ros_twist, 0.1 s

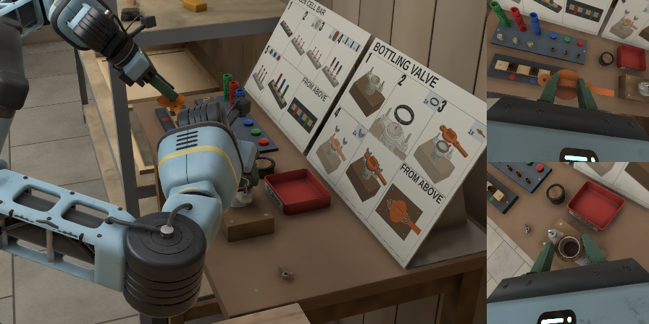R 539 -73 90, 41 48 -77, 76 -64 0, 54. L 481 227 152, 67 -1 -74, -1 -100 1, 35. Base. Camera 227 -1070 691, 27 83 -48, 95 -32 -2

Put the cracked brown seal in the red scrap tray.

right_twist: {linear: {x: 0.025, y: 0.003, z: 0.079}, angular: {x: -0.03, y: 0.05, z: -0.14}}
right_gripper: {position: 0.047}
left_twist: {linear: {x: 0.000, y: 0.000, z: 0.000}, angular: {x: 0.00, y: 0.00, z: 0.00}}
left_gripper: {position: 0.001}
cmd_vel: {linear: {x: 0.000, y: 0.000}, angular: {z: 0.00}}
